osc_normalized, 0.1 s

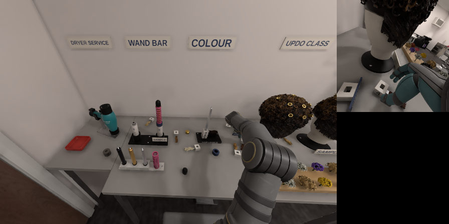R 510 -292 47, 33 -19 -93, -50 -87 0, 42, tips 12 12 104, 18 67 105, 3 67 105. Base. Camera 28 161 577, 82 3 -58, 3 -100 0

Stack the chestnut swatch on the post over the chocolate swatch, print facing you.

[0.011, -0.012, -0.032, -0.001, 0.001, -0.015, -0.05, 0.000, 0.000, 0.000, 0.000, 0.000, 0.000, 0.000, 0.000, 0.000, 0.000, 0.000, 0.000]
